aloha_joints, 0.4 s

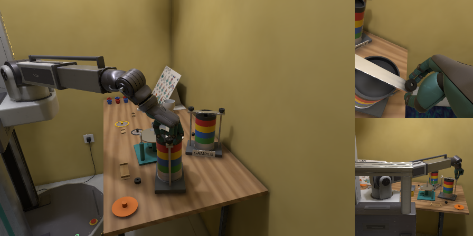R joints 62 94 222 18 -62 -31, 480 -666 1014, 0 1 -100, 82 -57 -1, 32, tips 14 24 121, 24 71 123, 6 71 123, -9 31 77, -18 31 67. Torso joints 672. Base. Camera 204 -1240 1376, 43 80 -40, 88 -48 0
[1.077, 1.633, 0.222, 0.319, -1.077, -0.540, 0.34, 0.014, 0.024, 0.121, 0.024, 0.071, 0.123, 0.006, 0.071, 0.123, -0.009, 0.031, 0.077, -0.018, 0.031, 0.067, 0.672, 0.000, 0.000, 0.000]

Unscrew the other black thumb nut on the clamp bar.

[0.936, 1.634, 0.210, -0.364, -1.098, 0.635, 0.34, 0.015, 0.024, 0.122, 0.024, 0.071, 0.123, 0.006, 0.072, 0.123, -0.008, 0.031, 0.077, -0.018, 0.032, 0.070, 0.672, 0.000, 0.000, 0.000]
